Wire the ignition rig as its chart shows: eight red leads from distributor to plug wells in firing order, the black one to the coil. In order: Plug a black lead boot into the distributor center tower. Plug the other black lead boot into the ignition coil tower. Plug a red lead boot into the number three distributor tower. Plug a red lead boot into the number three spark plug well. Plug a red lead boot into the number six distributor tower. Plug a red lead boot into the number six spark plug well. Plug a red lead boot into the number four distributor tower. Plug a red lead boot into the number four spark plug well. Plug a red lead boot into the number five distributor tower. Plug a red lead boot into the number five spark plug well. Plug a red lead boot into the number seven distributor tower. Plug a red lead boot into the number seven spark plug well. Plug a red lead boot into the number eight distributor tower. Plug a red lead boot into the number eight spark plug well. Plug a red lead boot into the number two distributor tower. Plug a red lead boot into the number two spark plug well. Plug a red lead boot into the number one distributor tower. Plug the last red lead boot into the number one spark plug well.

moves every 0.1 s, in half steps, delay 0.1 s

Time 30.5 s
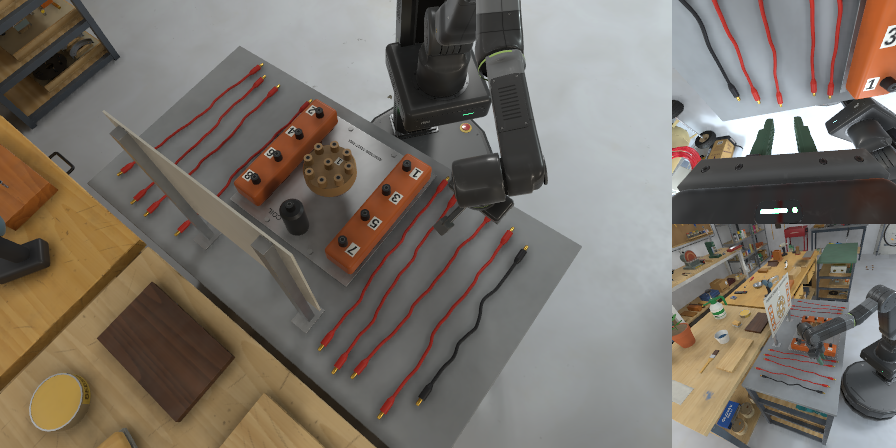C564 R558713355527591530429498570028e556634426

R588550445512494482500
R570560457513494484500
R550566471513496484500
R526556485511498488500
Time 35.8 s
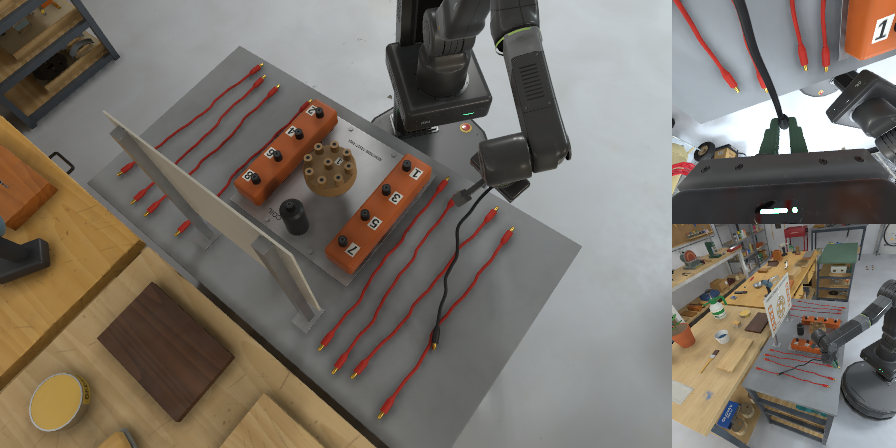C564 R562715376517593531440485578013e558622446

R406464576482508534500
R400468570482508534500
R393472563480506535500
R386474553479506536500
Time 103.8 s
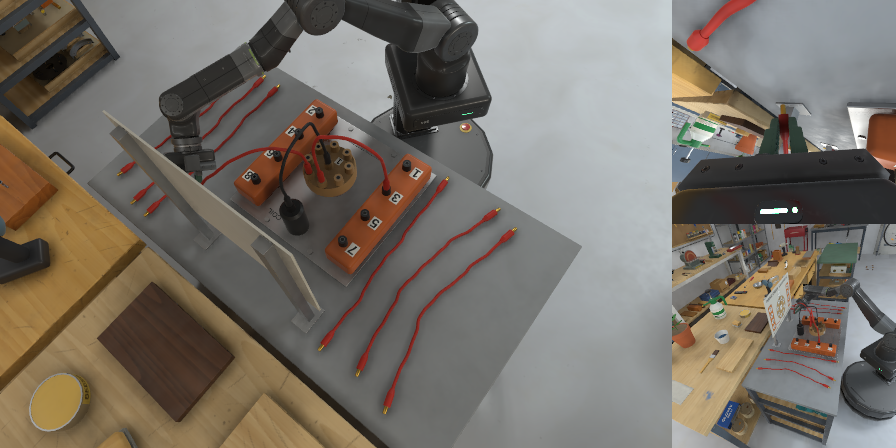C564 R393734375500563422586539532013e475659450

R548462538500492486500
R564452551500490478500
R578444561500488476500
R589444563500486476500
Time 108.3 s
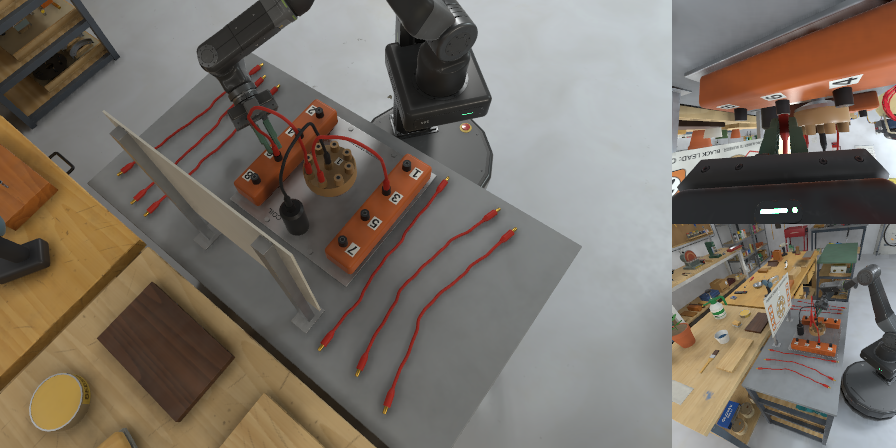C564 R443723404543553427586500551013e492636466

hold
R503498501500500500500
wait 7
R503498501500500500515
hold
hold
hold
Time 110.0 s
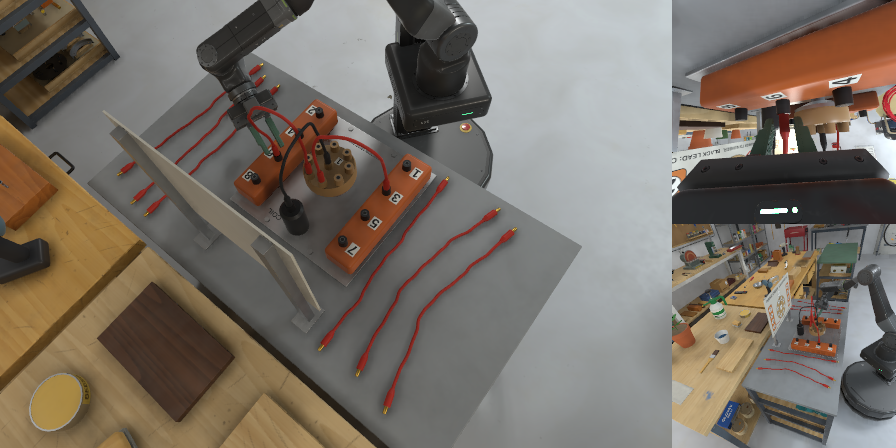C564 R442723404543553427586500551028e491636466

R483482546501490504500
R483484557502478513500
R489490566504464519500
R495494567506450523500
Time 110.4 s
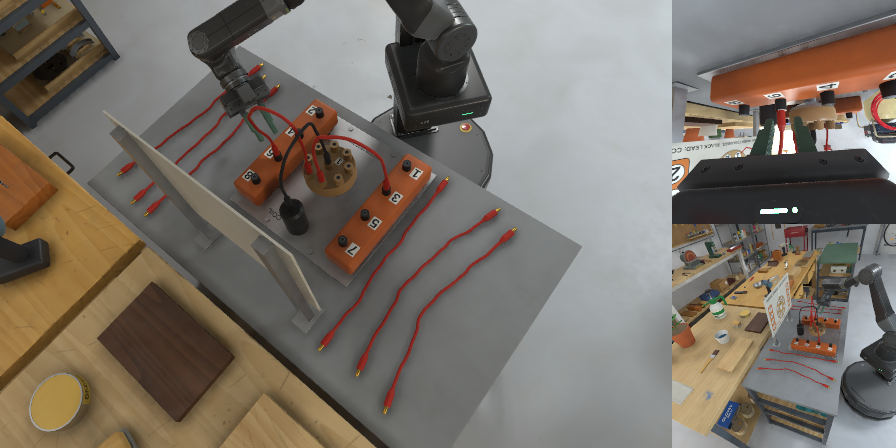C564 R438719416548557433579505561028e489637470

R497500570506444527500
R500502570506442527500
R502502571507440524500
R503504568509438523500
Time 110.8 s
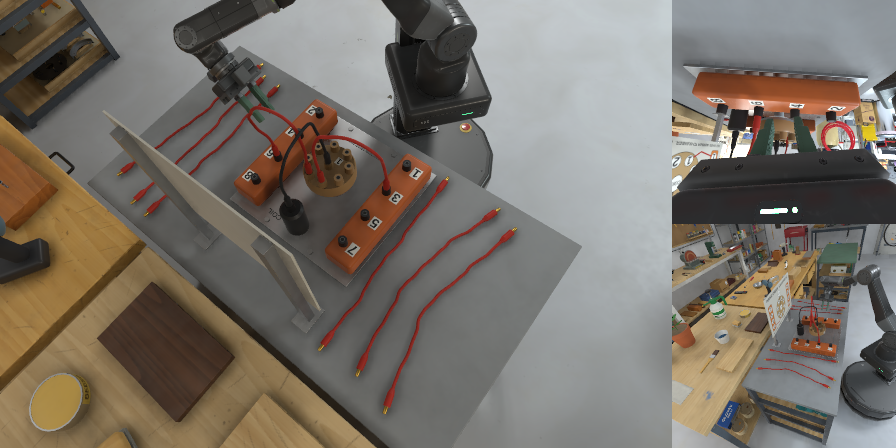C564 R437719429558568454551514585028e487638469

R502504567507438522500
R499502566506436520500
R497502567507436517500
R496502565509436513500
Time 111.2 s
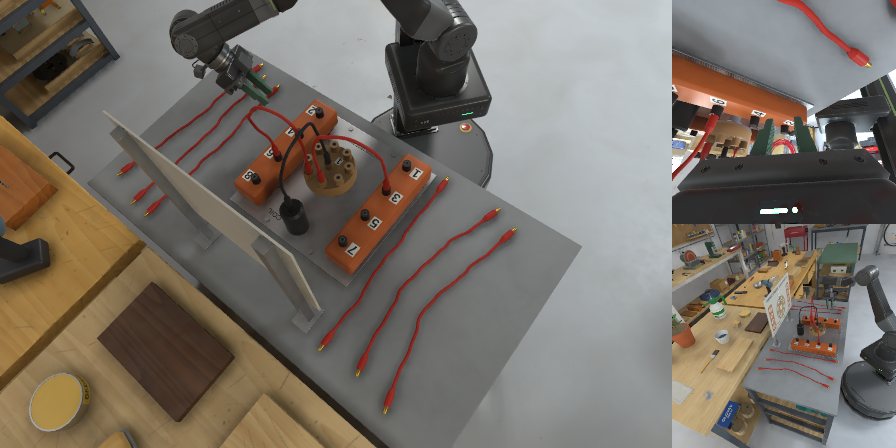C564 R437720445559580489500514599028e488639466

R495502564510436510500
R494502562510434508500
R493504561511434505500
R492510556511436502500
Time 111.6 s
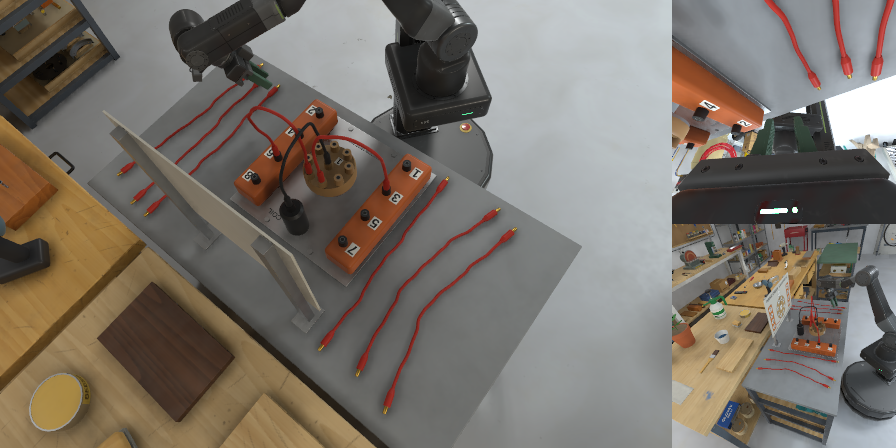C564 R435720458553583516460507591028e490638464

R490520550512440499500
R493536539514450495500
R496550527514462493500
R497548514513478494500
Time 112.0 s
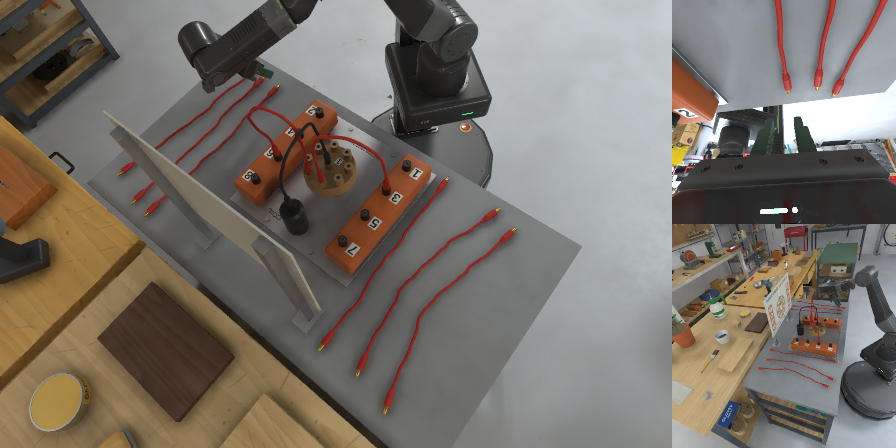C564 R433725468541581543426501567028e490638462

R499536506509492496500
R501520502
R503506501502500499500
hold
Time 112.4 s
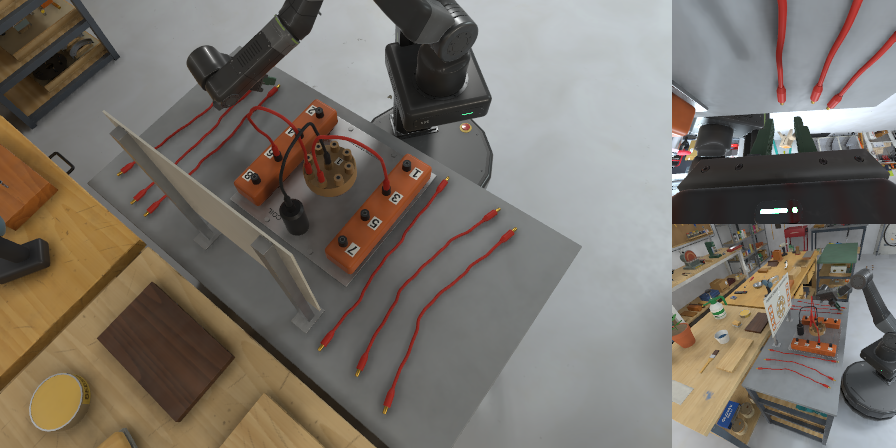C564 R432733470539576552420500560028e487642458

hold
hold
R504516499503504498500
R506534501508506494500
R504546502508506494500
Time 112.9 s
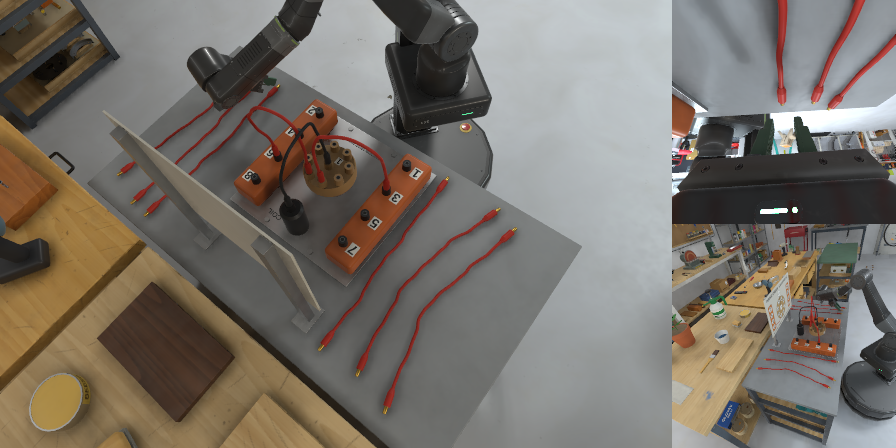C564 R433735470541574553421500561028e484645457

R504548502505504497500
R504536502
R503520501500502500472
R503508501
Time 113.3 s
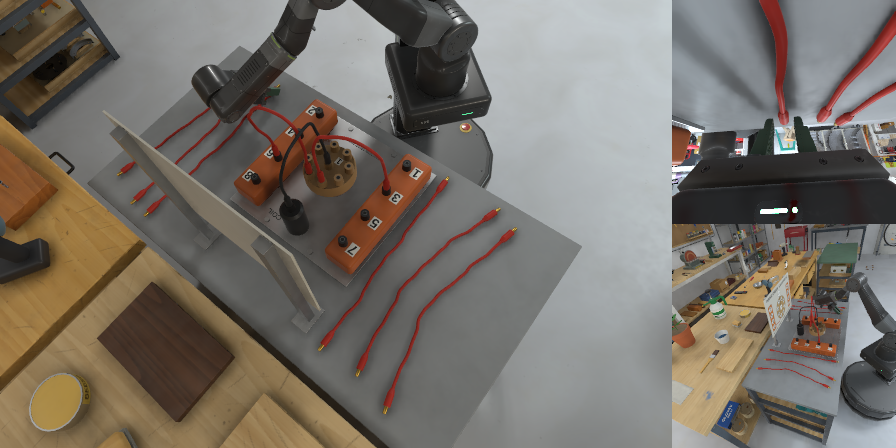C564 R433744471544571555422500563028e480650456

R502502499500500500500
hold
hold
hold
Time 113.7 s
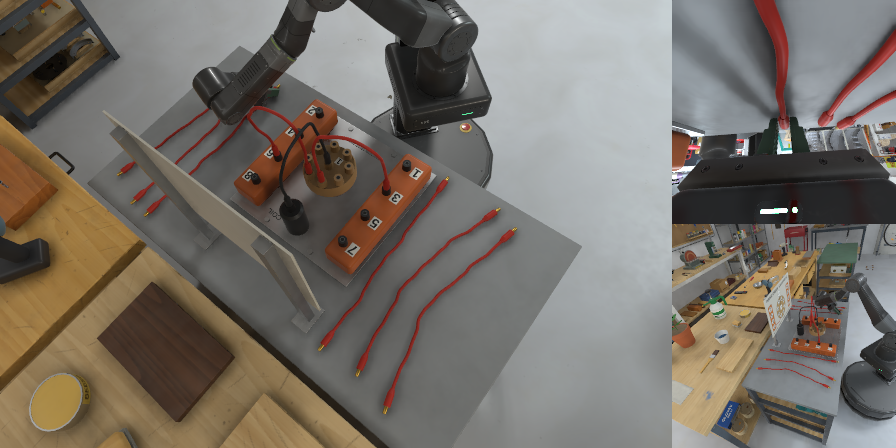C564 R433745470545571555423500563013e480650455

hold
R501492502
R501482502
R503470501
R503464501
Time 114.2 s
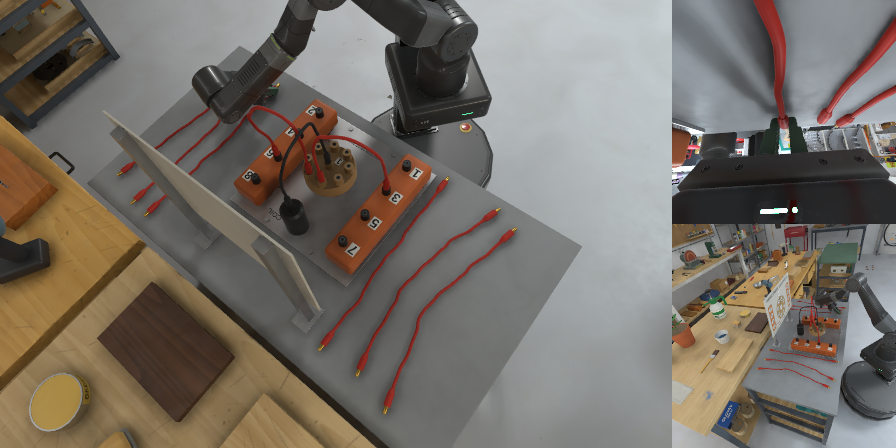C564 R433743471545571554423500563013e481649456

R502474499
hold
hold
hold
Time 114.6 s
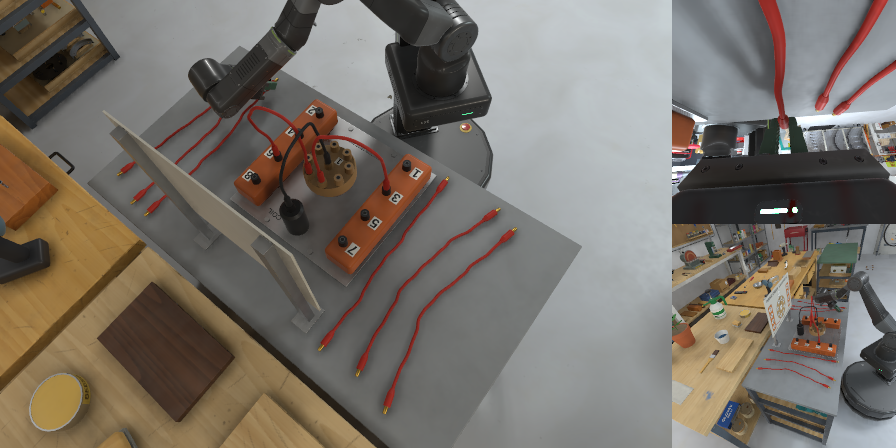C564 R433738470545571554423500563013e483647457

hold
R507484503498500504500
R515466504494502509500
R528442505488502515500
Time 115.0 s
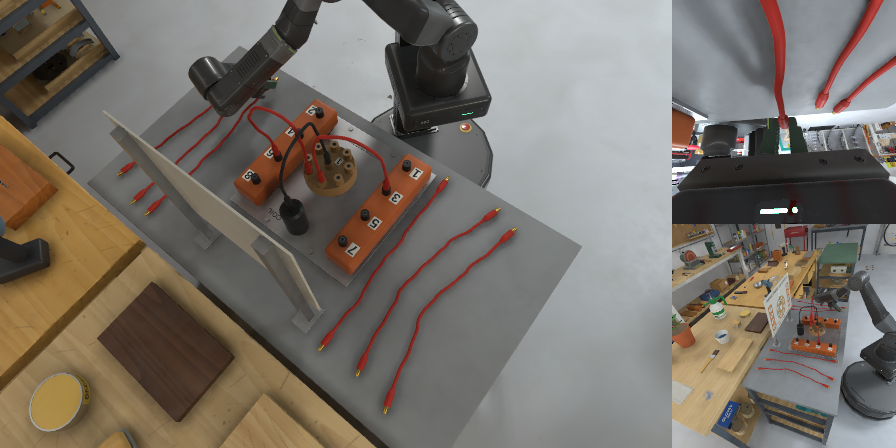C564 R434736471543572554423499563013e483646457

R542424505485502520500
R559414501484504526500
R572416495482506527500
R585428486479506526500
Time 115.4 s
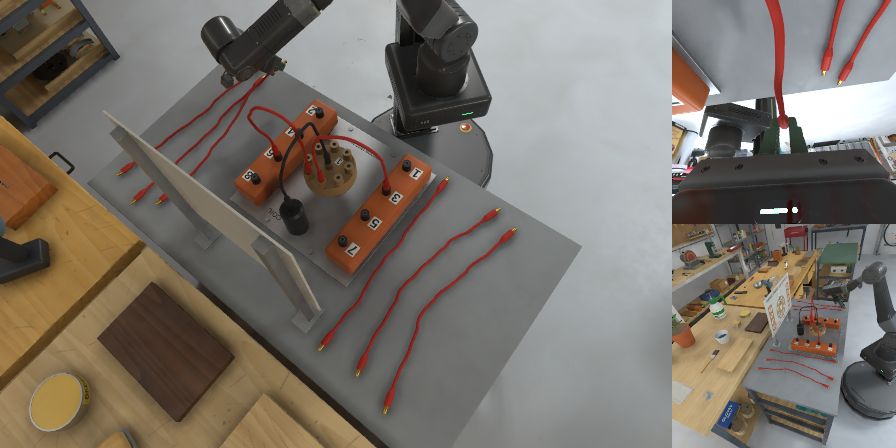C564 R446718471530586542425493566013e508626467

R595444476478506525500
R601458463479506522500
R603468452477506520500
R603478442477506520500
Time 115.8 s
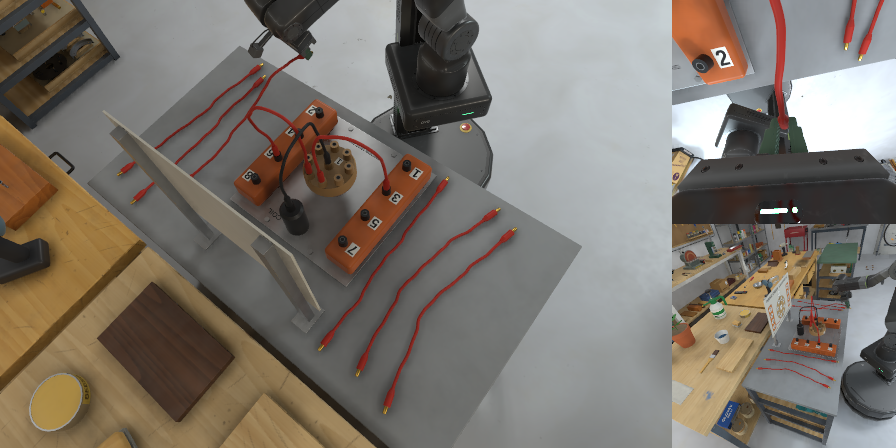C564 R467709464515595527429491570013e537615479

R600484434475506520500
R596488425474506518500
R591492416472506519500
R584494407470506520500
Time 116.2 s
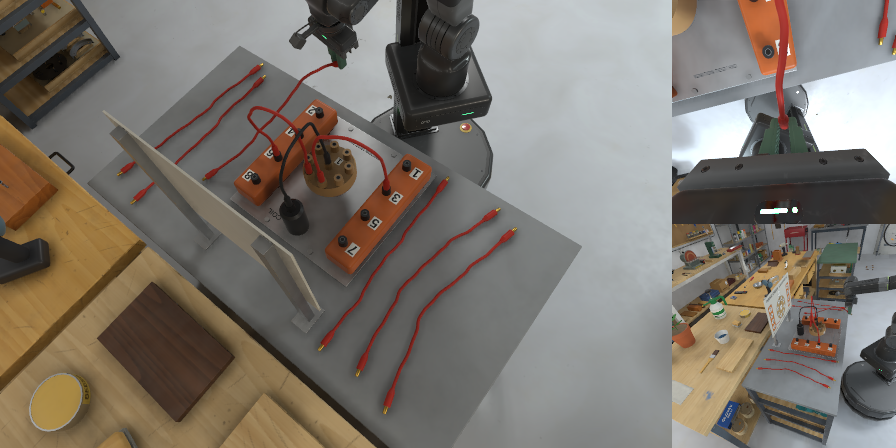C564 R486706451503599511433494574013e553613489

R573494397467506523500
R554494388464506525500
R533494381461506529500
R507496375464506532500
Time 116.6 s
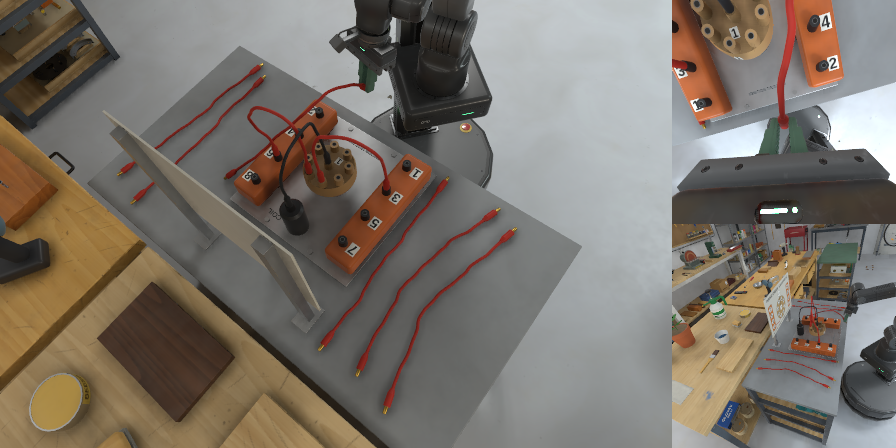C564 R500705425482597484438501578013e560614504

R483494371465508534500
R462494373468510534500
R448496381473510535500
R441500388479510533500
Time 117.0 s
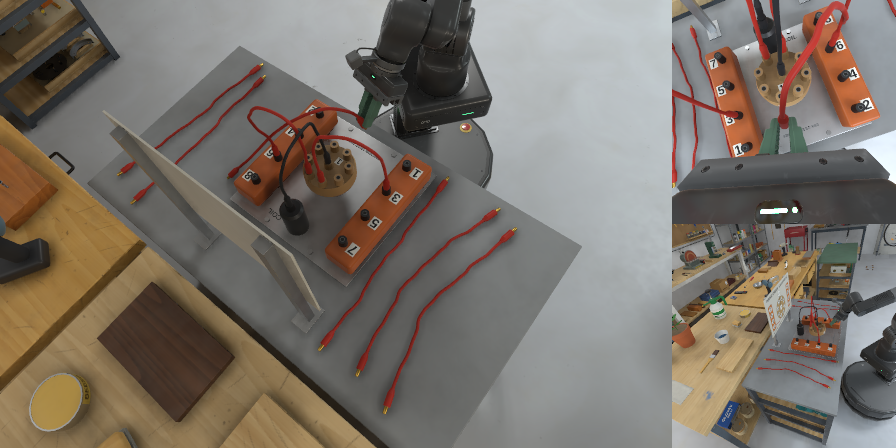C564 R495704403460586468443504582013e556613497

R440504398484510530500
R450512416490508524500
R461518439495506518500
R476518465498504511500
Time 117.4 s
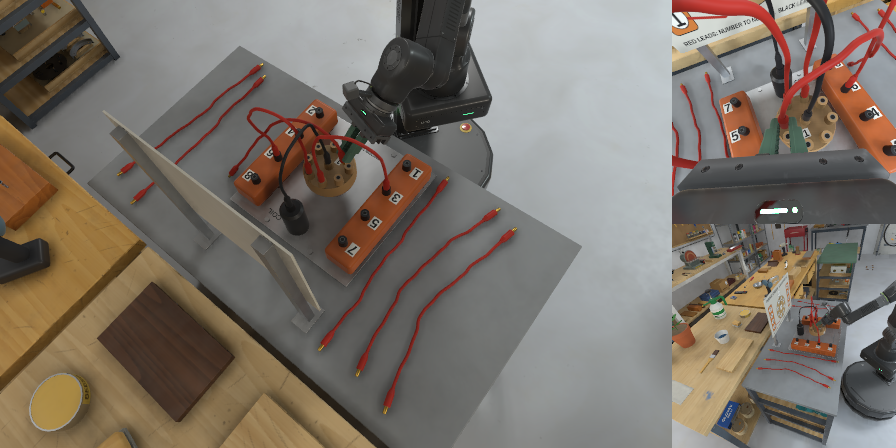C564 R483706382442573464448501586013e548615473

R489514483499502506500
R497508495
hold
hold
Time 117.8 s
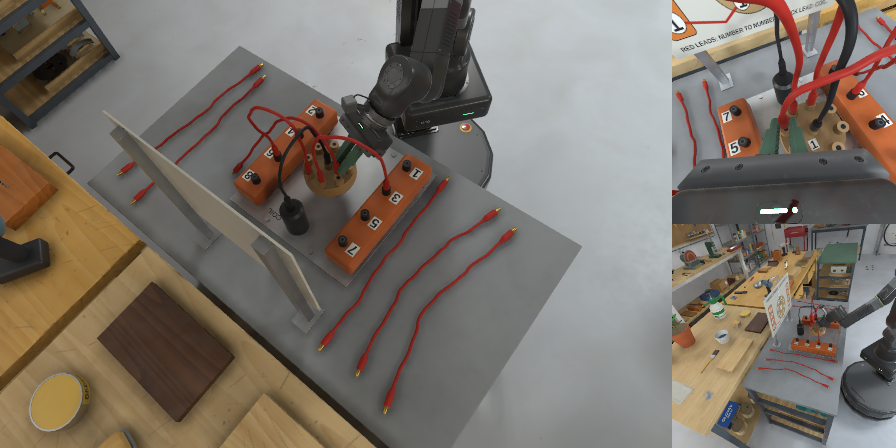C564 R481708380440571464449501586013e547615469

hold
hold
hold
hold
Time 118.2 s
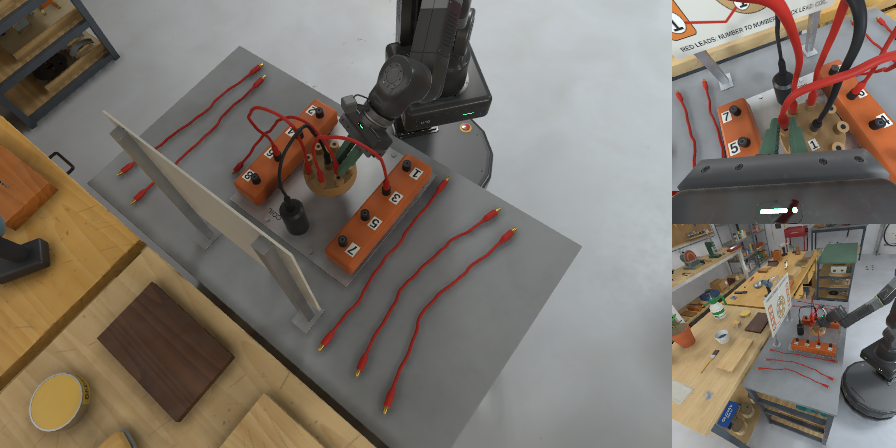C564 R481708380440571464449500586013e547615469

hold
hold
hold
hold
hold
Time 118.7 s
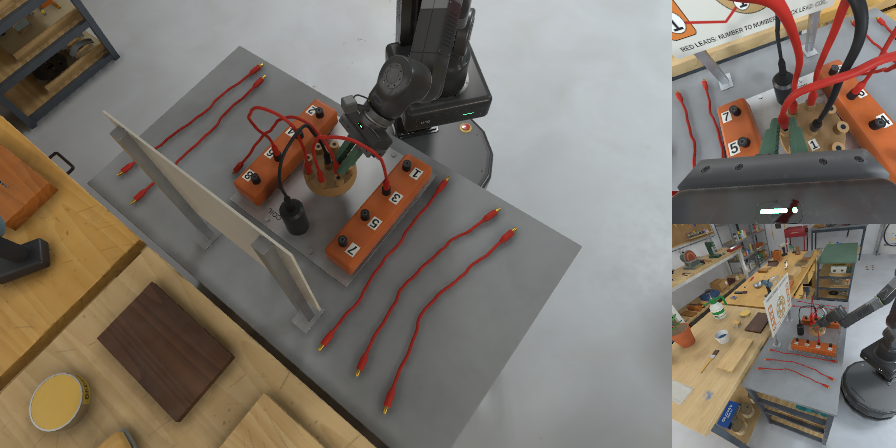C564 R481709380440571464449500586013e547615469

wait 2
R501506502
R499512503
R498514501
R500514500
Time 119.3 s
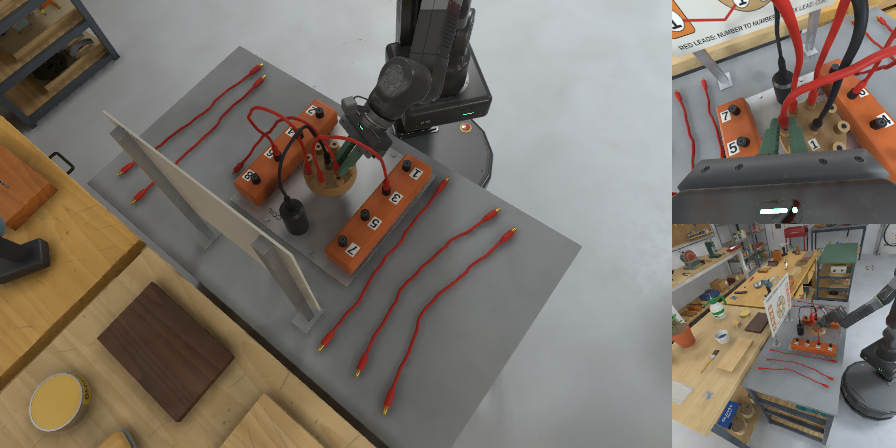C564 R481710380440571464449500586013e546616468

R501514502
R501512502
R501510502
hold
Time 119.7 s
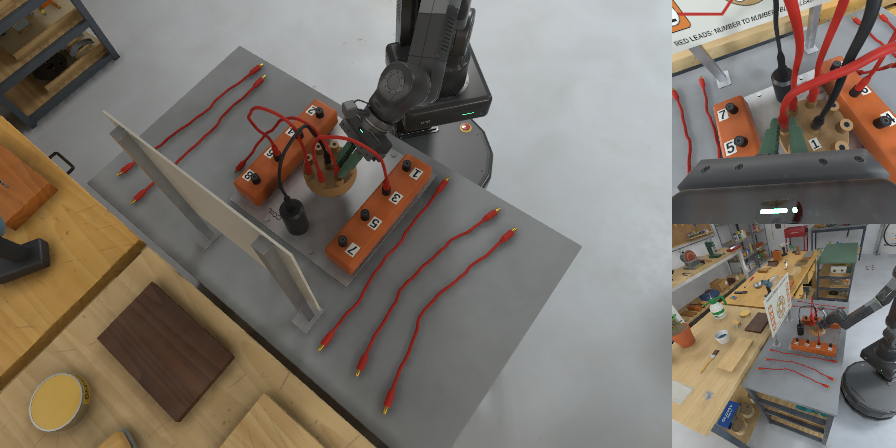C564 R481713380439571464449500586013e546616466

hold
hold
hold
R500506500
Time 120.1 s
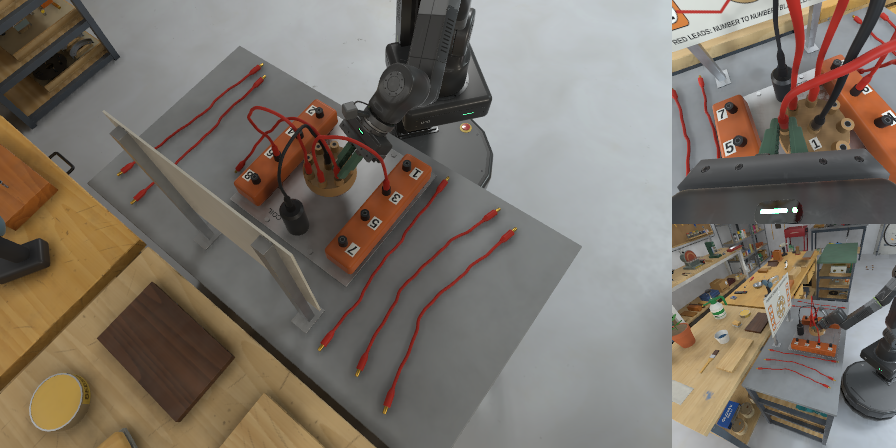C564 R481713380439571464449500586013e546616466

R500514500
R500518500
R500520500
R500520500502500499500
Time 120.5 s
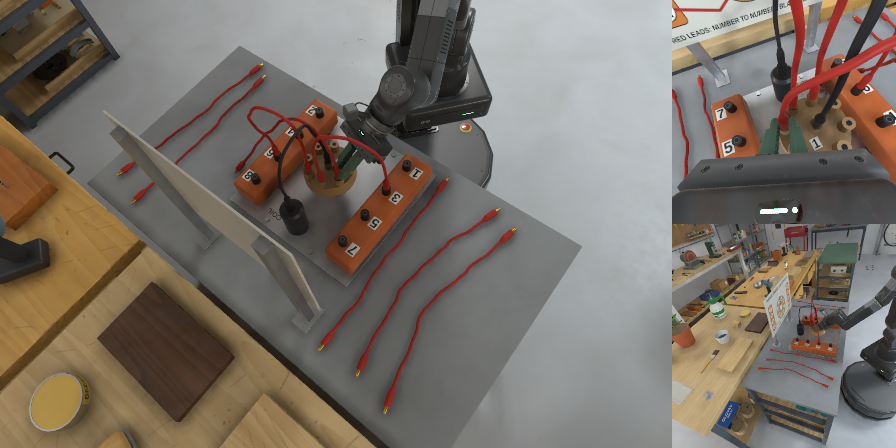C564 R481715380439570463449500586013e545616465

hold
hold
hold
hold
R500504500
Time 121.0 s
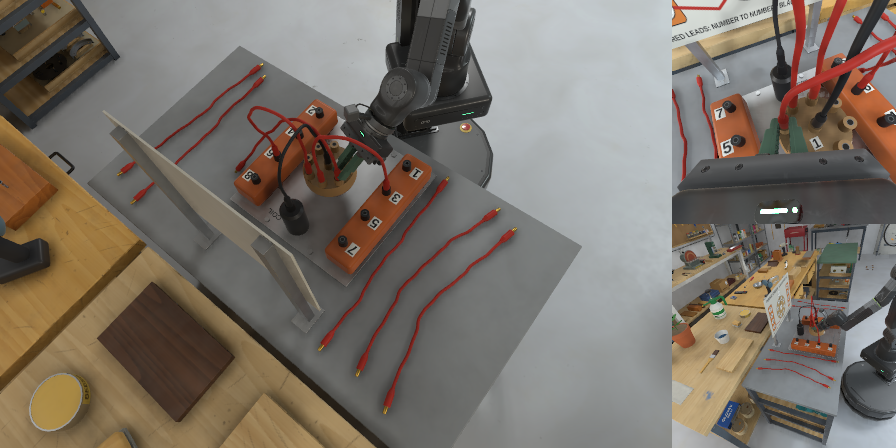C564 R481715380438570463449500586013e545616465

R500498500
R500496500
hold
hold
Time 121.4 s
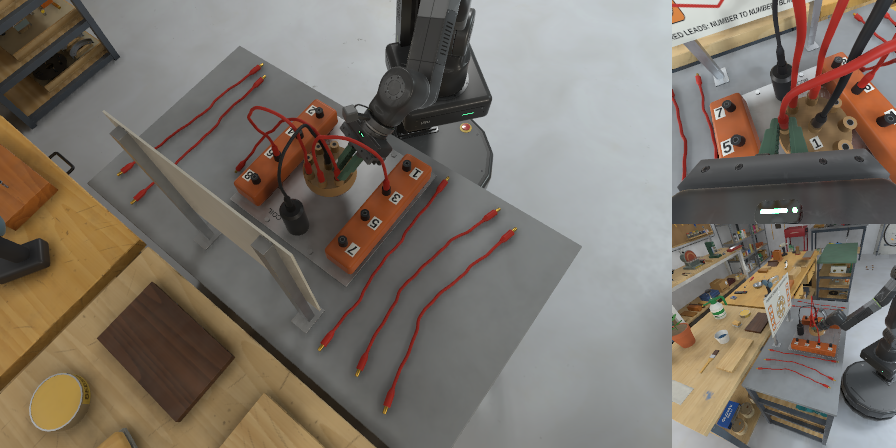C564 R481715380439571464449500586013e545616465

hold
hold
R501498502500500500500
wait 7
R501498502500500500515
hold
hold
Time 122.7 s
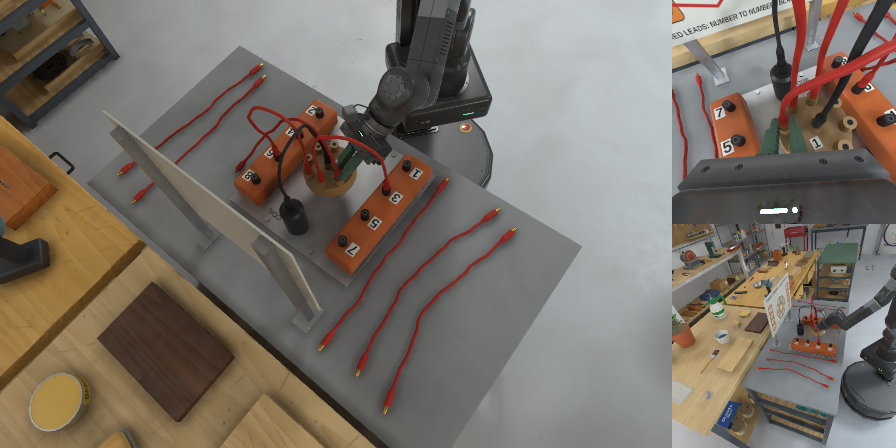C564 R481715380440571464449500586014e545616465

hold
hold
R508494504
R515486512498500501500
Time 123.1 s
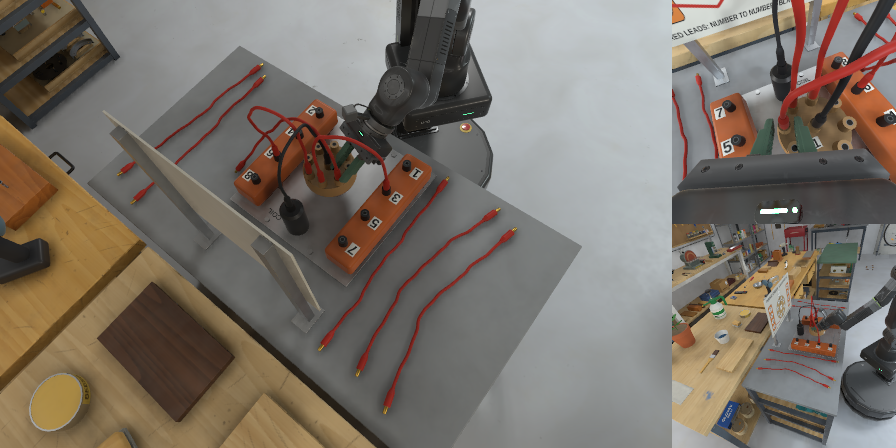C564 R481715380440571464449500586028e546616466

R525480526498502497500
R526476542497506492508
R515476565495512479500
R495482585493520468500
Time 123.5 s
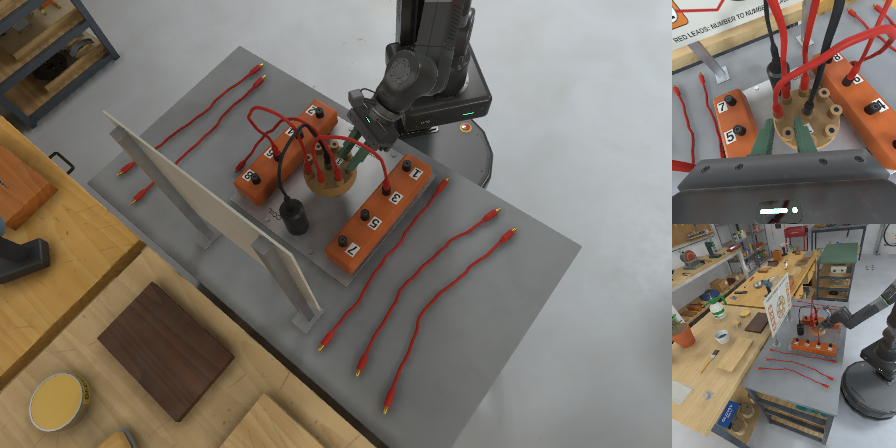C564 R486711387442573465452504587028e549615473

R469494596491528458500
R447506596491536451500
R428514586491538451500
R415522575489540452500
